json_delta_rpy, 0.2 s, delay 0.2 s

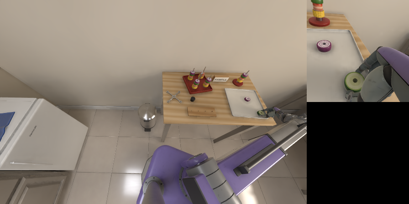R 686 -461 20, 15 41 -90, 94 -34 0, 19, tips 15 19 122, 15 73 123, 7 33 80, -8 30 72, -17 30 64. Base. Camera 20 194 811, 49 19 -85, 36 -93 0

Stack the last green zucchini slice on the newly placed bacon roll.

{"arm": {"position": {"x": 2.6, "y": 7.4, "z": 21.1}, "grip": 0.04, "middle": {"middle_x": -0.2, "middle_y": 0.5, "middle_z": -1.4}, "ring": {"ring_x": 0.1, "ring_y": 0.4, "ring_z": -1.9}, "little": {"little_x": 0.2, "little_y": -0.4, "little_z": -1.0}}}
